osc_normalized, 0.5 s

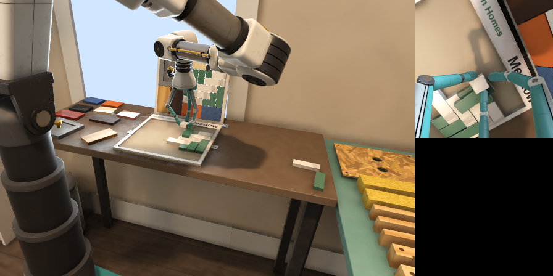R 521 -141 44, 9 1 -100, 57 -82 5, 26, tips 0 -20 199, 14 8 198, -19 11 199. Base. Camera -345 -524 477, 84 28 -47, 34 -94 5

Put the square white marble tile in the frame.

[-0.082, 0.283, -0.021, 0.000, 0.000, 0.000, 0.88, 0.000, 0.000, 0.000, 0.000, 0.000, 0.000, 0.000, 0.000, 0.000, 0.000, 0.000, 0.000]
